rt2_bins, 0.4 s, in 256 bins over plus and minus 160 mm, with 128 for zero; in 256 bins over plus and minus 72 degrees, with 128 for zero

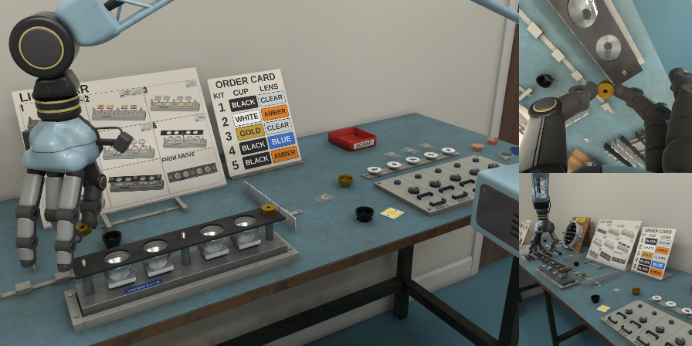R 472 715 935, -1 1 -100, -86 51 1, 19, tips 0 -23 175, 30 98 175, 0 20 177, -30 94 176. Base. Camera -289 663 1308, 88 -28 -39, -32 -95 -4

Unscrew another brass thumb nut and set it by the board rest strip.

0 138 126 127 128 128 56 247 128 128 128 128 128 128 128 128 128 128 128 128 128 128 128
